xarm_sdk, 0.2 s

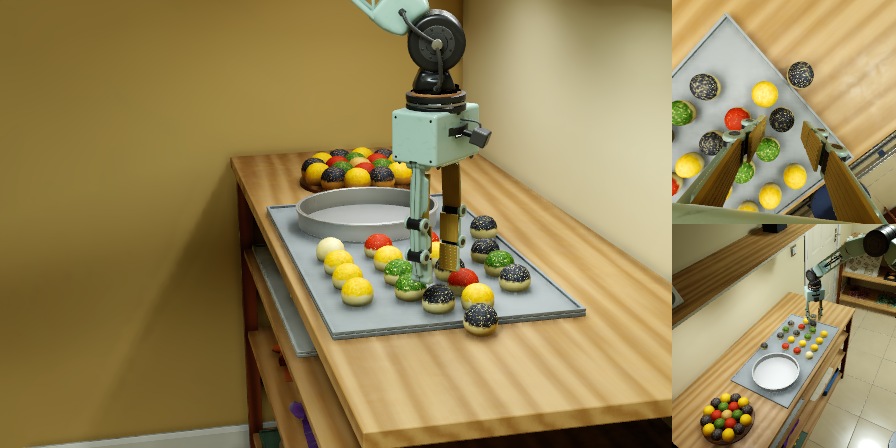R 971 -243 91, 0 0 -100, -77 -64 0, 63. Base. Camera 520 -1830 630, 18 94 -28, 98 -19 -2
arm.set_servo_cartesian([970.9, -243.4, 91.3, 179.9, -0.1, -50.2])
arm.set_gripper_position(302)
base.move(0.0, 0.0, 0.0)

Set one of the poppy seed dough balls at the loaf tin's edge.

arm.set_servo_cartesian([975.6, -241.7, 75.2, 179.9, -0.1, -50.2])
base.move(0.0, -0.2, 0.0)
